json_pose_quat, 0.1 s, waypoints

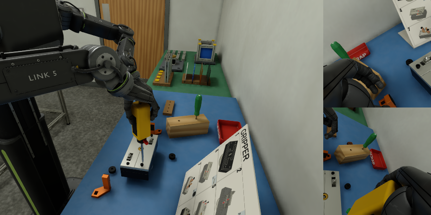R 522 -167 273, 2 -2 -100, 70 71 0, 36, tips 11 14 105, 17 62 105, 3 63 105, -11 63 101, -23 58 92. L 466 87 158, 0 -26 -97, -100 -1 0, 28, tips 13 -19 105, 20 -59 105, 5 -59 106, -8 -34 56, -18 -33 50. Base. Camera 646 -591 570, -13 85 -51, 99 16 3
{"right": {"position": [0.522, -0.167, 0.273], "rotation": [0.014, 0.378, 0.926, -0.007], "gripper": 0.036, "thumb": [0.011, 0.014, 0.105], "index": [0.017, 0.062, 0.105], "middle": [0.003, 0.063, 0.105], "ring": [-0.011, 0.063, 0.101], "little": [-0.023, 0.058, 0.092]}, "left": {"position": [0.466, 0.087, 0.158], "rotation": [0.092, 0.705, -0.698, 0.091], "gripper": 0.028, "thumb": [0.013, -0.019, 0.105], "index": [0.020, -0.059, 0.105], "middle": [0.005, -0.059, 0.106], "ring": [-0.008, -0.034, 0.056], "little": [-0.018, -0.033, 0.050]}, "base": [0.000, 0.000, 0.000]}

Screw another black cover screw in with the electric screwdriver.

{"right": {"position": [0.520, -0.167, 0.271], "gripper": 0.020, "thumb": [0.011, 0.047, 0.094], "index": [0.017, 0.046, 0.101], "middle": [0.004, 0.053, 0.102], "ring": [-0.011, 0.057, 0.101]}, "left": {"position": [0.465, 0.087, 0.158], "rotation": [0.091, 0.702, -0.700, 0.092], "index": [0.020, -0.060, 0.105], "middle": [0.005, -0.060, 0.106], "ring": [-0.008, -0.034, 0.055], "little": [-0.018, -0.032, 0.050]}}
